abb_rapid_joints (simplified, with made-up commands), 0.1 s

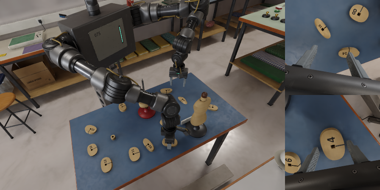R joints 80 -5 -123 44 -60 15 -71, 612 -74 19, 0 0 -100, 61 -79 0, 69. L joints 100 32 -125 120 -60 -7 -67, 431 241 122, 0 0 -100, -87 -50 0, 73. Torso joints 764. Base. Camera 861 -409 809, -56 44 -71, 70 71 -11
T_ROB_R: MoveAbsJ [80.1,-5.5,-123.1,44.2,-59.7,15.1,-70.7], v10, fine, tool0;
T_ROB_R: g_MoveTo 68.8;
T_ROB_L: MoveAbsJ [99.6,32.3,-125.0,120.3,-59.8,-7.3,-66.6], v10, fine, tool0;
T_ROB_L: g_MoveTo 72.8;
Set_torso [763.6];
Set_base [0.0,0.0,0.0];

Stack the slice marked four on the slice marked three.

T_ROB_R: MoveAbsJ [79.3,-5.9,-123.6,43.0,-59.1,15.1,-71.0], v50, fine, tool0;
T_ROB_L: MoveAbsJ [99.5,32.3,-125.0,120.2,-59.7,-7.3,-66.7], v10, fine, tool0;
